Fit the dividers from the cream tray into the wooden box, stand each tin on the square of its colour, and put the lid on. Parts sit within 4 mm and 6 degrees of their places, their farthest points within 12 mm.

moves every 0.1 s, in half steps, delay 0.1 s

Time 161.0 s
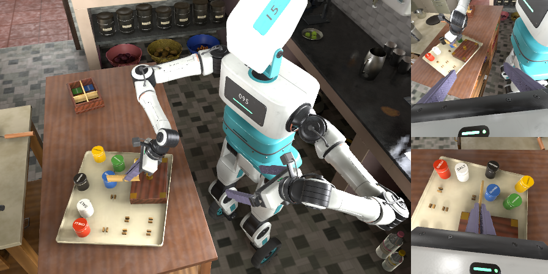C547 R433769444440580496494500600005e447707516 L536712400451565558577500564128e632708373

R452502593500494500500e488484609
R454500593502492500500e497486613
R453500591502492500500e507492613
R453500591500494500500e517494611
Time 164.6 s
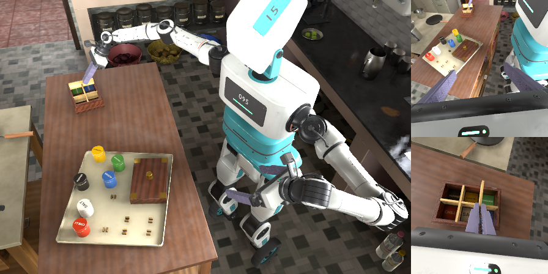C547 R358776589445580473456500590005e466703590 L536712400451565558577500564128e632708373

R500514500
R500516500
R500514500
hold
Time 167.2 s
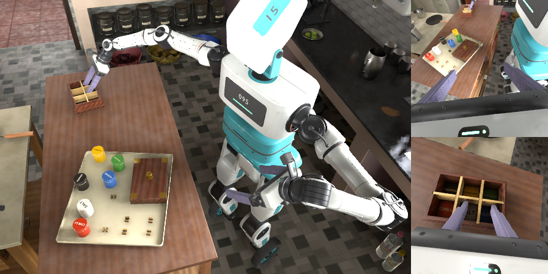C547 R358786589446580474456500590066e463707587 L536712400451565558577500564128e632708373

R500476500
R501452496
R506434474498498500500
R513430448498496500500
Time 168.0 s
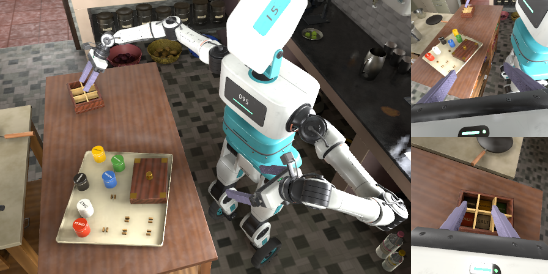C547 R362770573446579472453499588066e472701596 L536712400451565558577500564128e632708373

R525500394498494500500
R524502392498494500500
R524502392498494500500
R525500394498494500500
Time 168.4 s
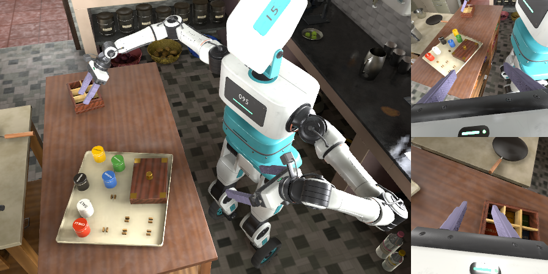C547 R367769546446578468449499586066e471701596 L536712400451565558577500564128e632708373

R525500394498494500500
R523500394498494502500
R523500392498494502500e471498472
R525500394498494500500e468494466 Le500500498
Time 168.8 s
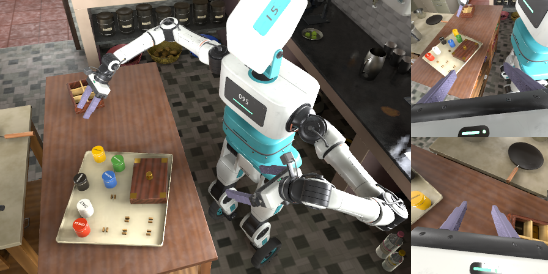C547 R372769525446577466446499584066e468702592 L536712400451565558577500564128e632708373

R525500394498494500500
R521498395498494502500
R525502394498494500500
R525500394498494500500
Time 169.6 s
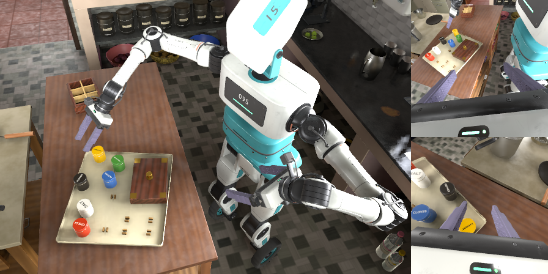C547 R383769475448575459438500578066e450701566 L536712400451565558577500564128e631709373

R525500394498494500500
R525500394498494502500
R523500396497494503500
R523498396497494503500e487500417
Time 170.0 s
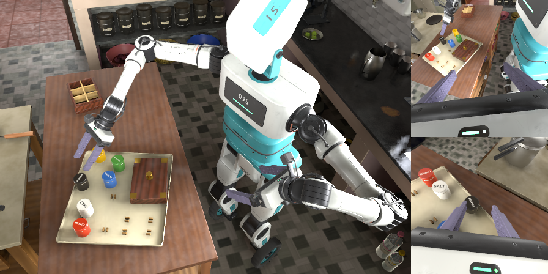C547 R389769451449574456434500576066e445703549 L536712400451565558577500564128e631708373

R525498394498494500500
R524498392498494500500
R525500394498494502500
R523500396498494502500
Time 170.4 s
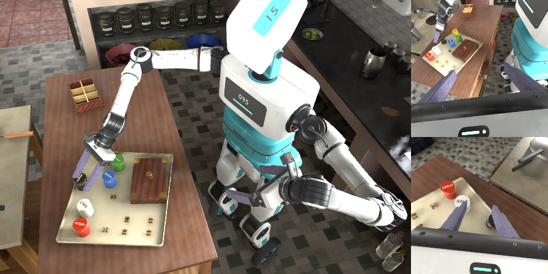C547 R394769427451573453431500573066e444703528 L536712400451565558577500564128e631709373

R523502396498494502500
R520506399498494502500
R514510419
R510514444498498500500
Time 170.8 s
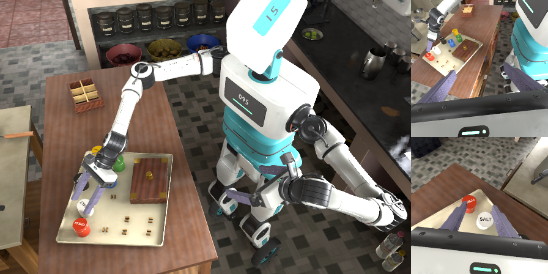C547 R399770405452572450428500570066e449707508 L536712400451565558577500564128e631709373

R504510472
hold
hold
hold
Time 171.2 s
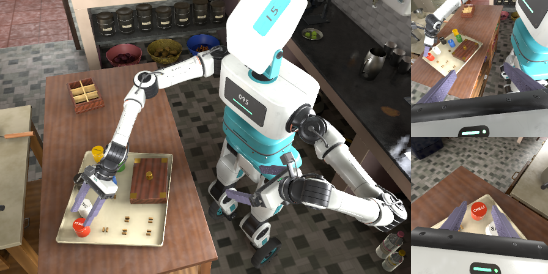C547 R400772400452572450428500569066e451708505 L536712400451565558577500564128e631709373

R493522495
R485544489
R487546487
R491534490
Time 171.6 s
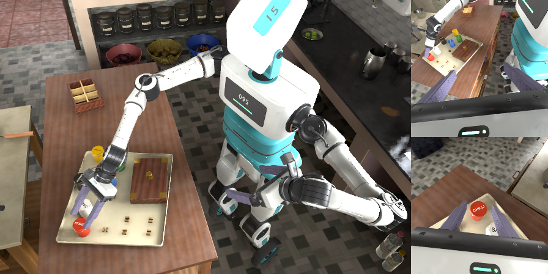C547 R398776399452572450428500569066e452711502 L536712400451565558577500564128e631709373

R495518495
hold
R500500500
hold
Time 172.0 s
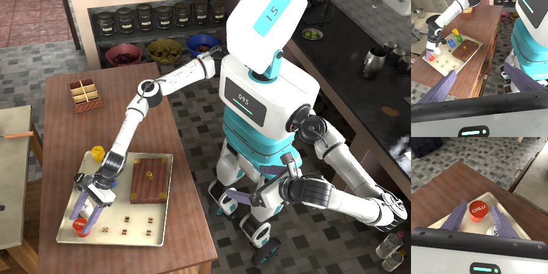C547 R397781397452572450428500569066e454714499 L536712400451565558577500564128e631709373

R500500500500500500478
hold
hold
hold
hold
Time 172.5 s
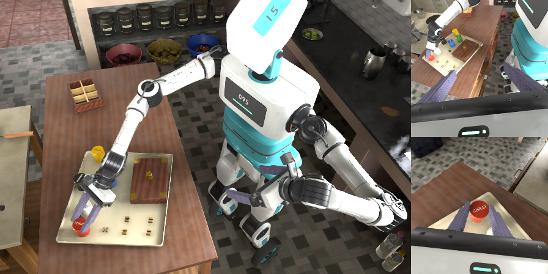C547 R397781397452572450428500569049e454714499 L536712400451565558577500564128e631709373

hold
R500496500500500500494
R500478500
R500454500e491468506
R498426509500506500500
R495412524500510500500
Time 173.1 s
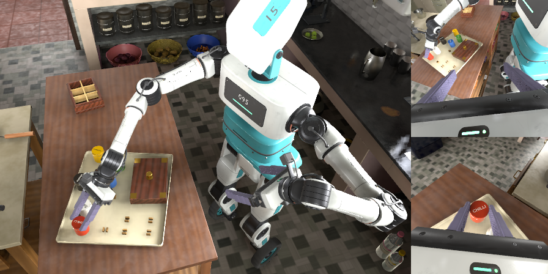C547 R397775397452572450428500570049e453708501 L536712400451565558577500564128e632708373

R490424554500516500500
R483448586500524500500
R479472603500526500500
R480490609500526500500
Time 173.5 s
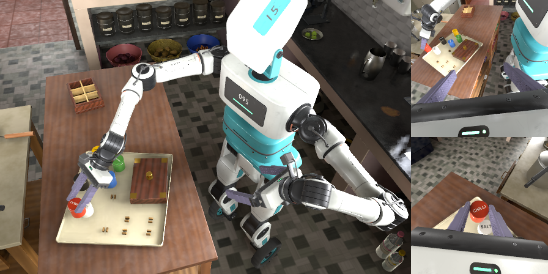C547 R395761409446572456437500578049e448701511 L536712400451565558577500564128e632708373

R480500611500528500500
R480500611500528500500e489488568
R480500609500526500500 Le500500500
R480502611502526500500
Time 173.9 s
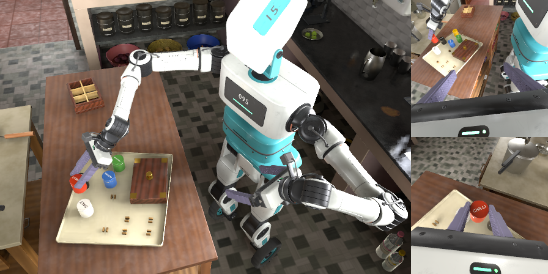C547 R390759436437571469456501590049e444698532 L536712400451565558577500564128e631709373

R481500613502528500500
R481502613500528500500
R480500611500528500500
R482500611502526500500
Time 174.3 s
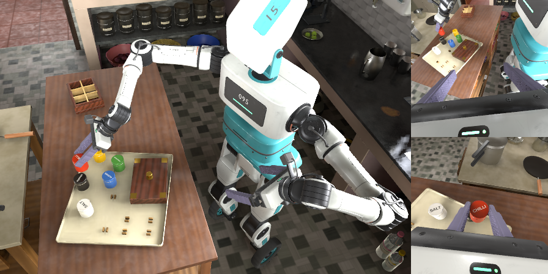C547 R385760460432571483476501597049e444698547 L536712400451565558577500564128e632708373

R482500609502526500500
R482500609500528500500e513498557
R482500611500528500500e515498556
R484498610500526500500e519498557 Le500502500
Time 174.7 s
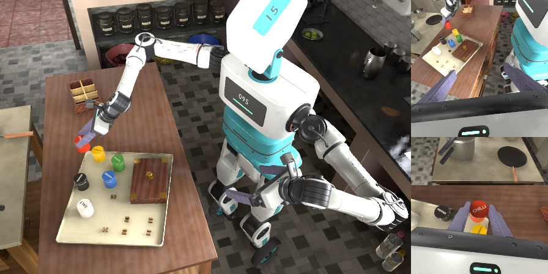C547 R381760485430572497496500600049e447698560 L536712400451565558577500564128e632707373

R484500610500526500500e521500555
R484500610500526500500e522502550
R484498610502528500500
R484498610502528500500
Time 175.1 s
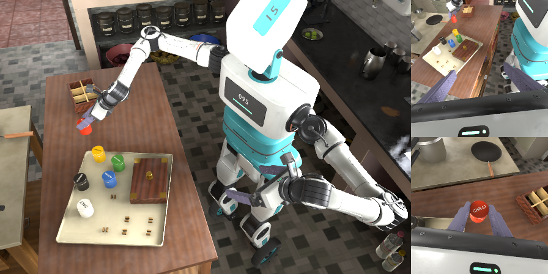C547 R378760510431572511516500599049e452698572 L536712400451565558577500564128e631708373

R484498610500526500500
R486500610500526500500
R486498608500526502500
R486498608500526502500
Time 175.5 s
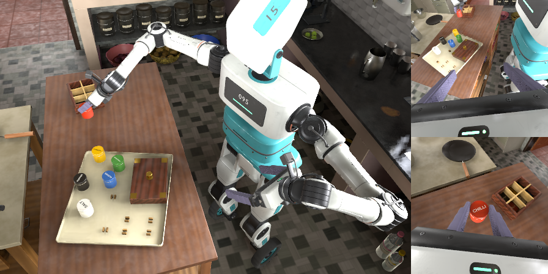C547 R375760531435572523534500594049e457699579 L536712400451565558577500564128e631708373

R486500610502528500500
R486504610502528500500
R487510606500526500500
R487518597500522500500
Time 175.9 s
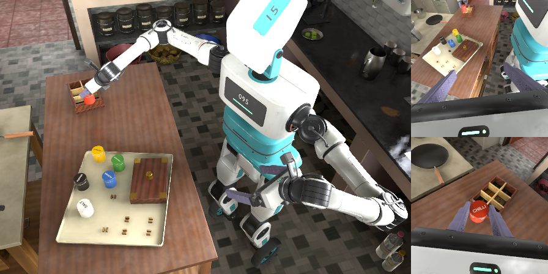C547 R372760556441572537553500585049e461700586 L536712400451565558577500564128e631708373

R492528572500516502500
R495534540500508502500
R497522515
R500506502
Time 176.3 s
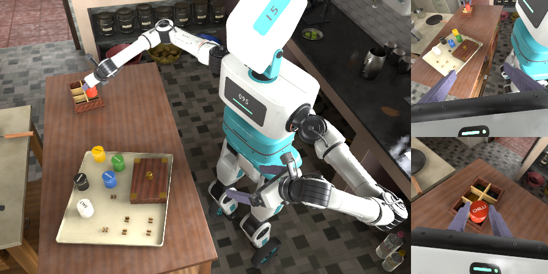C547 R370767573446572544563500578049e463701588 L536712400451565558577500564128e631708373

hold
hold
R500502500
R500508498
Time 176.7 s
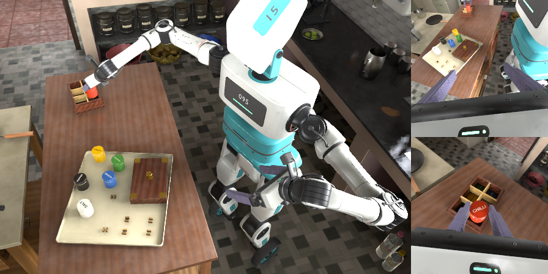C547 R370768572446572544563500578049e463701588 L536712400451565558577500564128e631708373

R502520498
R502530500
R500536500
R500538498
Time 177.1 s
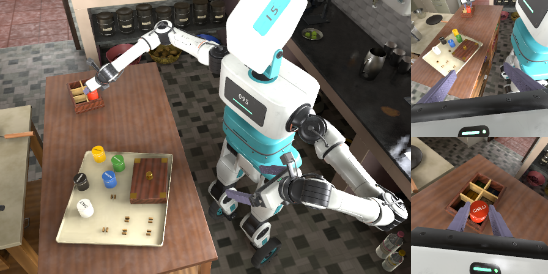C547 R370774572446572544563500578049e462702587 L536712400451565558577500564128e631708373

R500528498
R502516500e495498497
R502506500e495494497
hold
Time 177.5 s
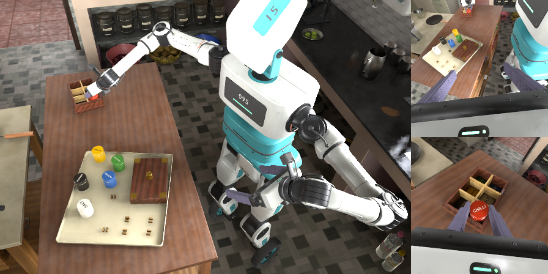C547 R370778572445571544563500578049e462703586 L536712400451565558577500564128e631708373

hold
hold
R500502500500500500517
hold
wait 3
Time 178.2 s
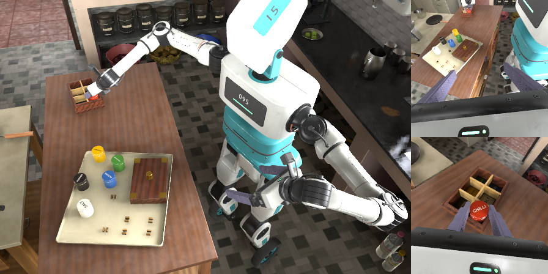C547 R370779572446572544563500578066e461702586 L536712400451565558577500564128e631708373

hold
R500488500
R500466500
R503454479500494500500
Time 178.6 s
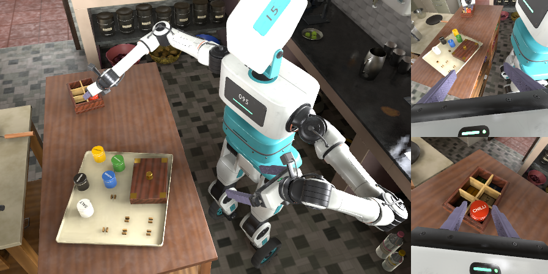C547 R370777572446572544563500578066e462702586 L536712400451565558577500564128e631708373

R507456441500484498500
R510470409500476498500
R513486394500472498500
R515498394500470498500
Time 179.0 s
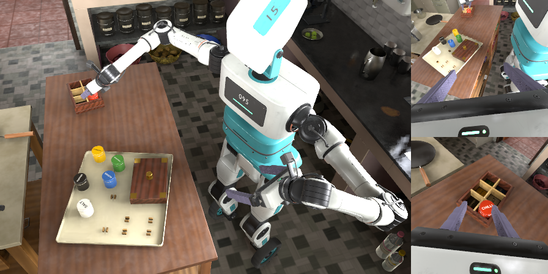C547 R371769560442572537554500584066e462701586 L536712400451565558577500564128e631708373

R512502393497468497500
R514500390497468497500
R516500390499468496500e477496472
R514502392500468498500e479494472
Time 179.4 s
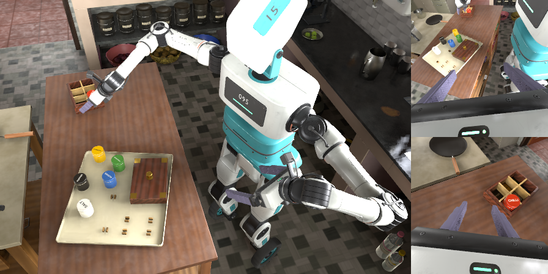C547 R375769533436574520530500596066e457701580 L536712400451565558577500564128e631708373

R514502392500466498500e481496470
R516502392499468496500e477496464
R516500392499468496500e478496460
R516500392499468496500e480498459
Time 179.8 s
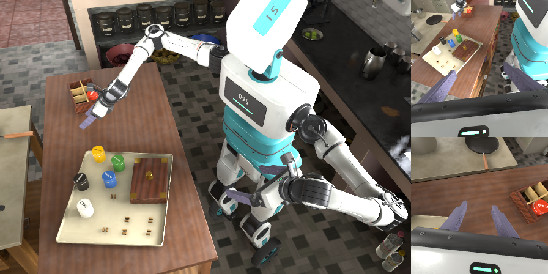C547 R378769509434575504505500600066e452700572 L536712400451565558577500564128e632708373

R517500394499468496500e480498457
R519500393500468498500e481496453
R518500391500468498500e483494453
R518502391499468496500
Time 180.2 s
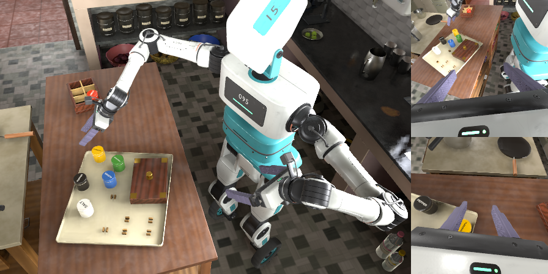C547 R382769485437577488480500598066e448699561 L536712400451565558577500564128e631708373

R517500394500466498500
R517502396502468498500
R519506395502470498500
R516510408500476498500
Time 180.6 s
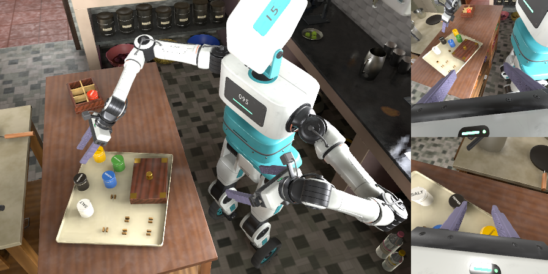C547 R385769464443578475460500591066e445699551 L536712400451565558577500564128e631708373

R507514433500486498500e495502452
R501512461500494500500
R501506485
hold
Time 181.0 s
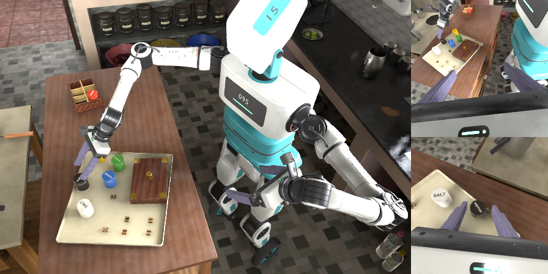C547 R388772448447579469449499586066e444701539 L536712400451565558577500564128e632708373

R500500502
hold
R496512499
R489532496
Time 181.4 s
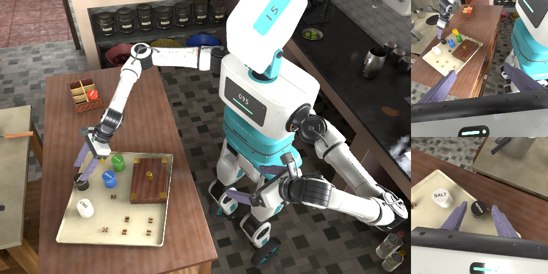C547 R387772448447579469449500586066e444701539 L536712400451565558577500564128e632708373

R486544493
R488540492
R492528494
hold
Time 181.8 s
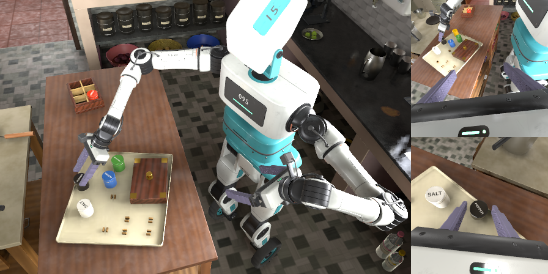C547 R385781447447579469449500586066e444705535 L536712400451565558577500564128e632708373

R500502500
hold
hold
R500500500498500500478
